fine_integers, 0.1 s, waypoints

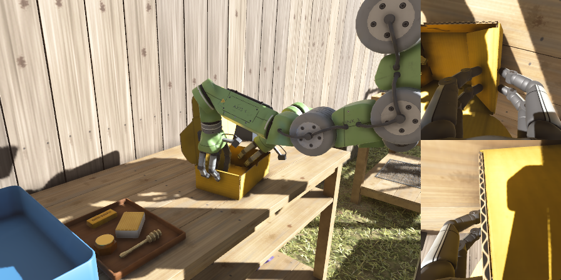R 518 -109 34, 68 7 -73, -2 100 7, 3, tips 18 -11 144, 18 8 142, -18 9 145, -18 -10 142. L 507 113 69, 2 -20 -98, -1 98 -20, 29, tips 18 21 146, 18 -24 148, -18 -23 147, -18 21 146. Base. Camera 30 887 480, 51 -80 -32, -84 -54 0
51761,-10860,3426,87,23936,972,295,1831,-1131,14430,1842,764,14178,-1842,936,14455,-1842,-955,14213,50653,11287,6928,-191,31060,-3068,2885,1842,2103,14624,1842,-2382,14757,-1842,-2259,14667,-1842,2105,14619,0,0,0

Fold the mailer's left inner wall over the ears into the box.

51679,-10869,3029,100,23996,996,0,1837,924,13350,1842,-1837,12576,-1842,-1720,13000,-1842,1386,12868,50792,11100,5555,-346,29472,-1602,2843,1795,2038,14622,1842,-2343,14779,-1842,-2151,14653,-1842,2135,14539,50,62,-4
